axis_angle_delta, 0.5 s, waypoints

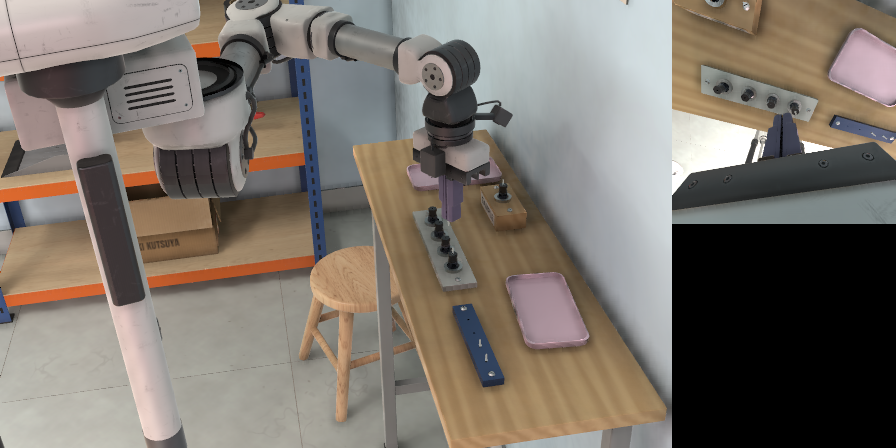R 590 13 897, 1 -1 -100, 33 -94 1, 1. Base. Camera 120 -1015 1579, 23 82 -52, 95 -31 -7

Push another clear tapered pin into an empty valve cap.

position: 0.6 2.4 -1.6; rotation: 1.00 -0.04 0.04 0.3; gripper: 0.0
base: 0.0 0.0 0.0
